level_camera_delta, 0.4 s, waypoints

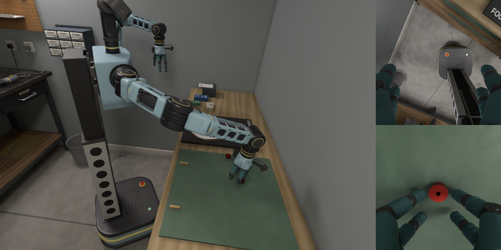R 252 645 618, -7 100 5, -62 0 -79, 34, tips 19 -24 131, 19 25 131, -19 25 131, -19 -25 131. L -160 385 1292, 0 100 0, 40 0 -92, 112, tips 19 66 131, 19 -66 131, -19 -66 131, -19 66 131. Base. Camera 678, 3 54 84, 100 -5 0

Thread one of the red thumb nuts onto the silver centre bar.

R500507500500500500474t500508499i500492499m500491499r500509499 L500500500500500500500
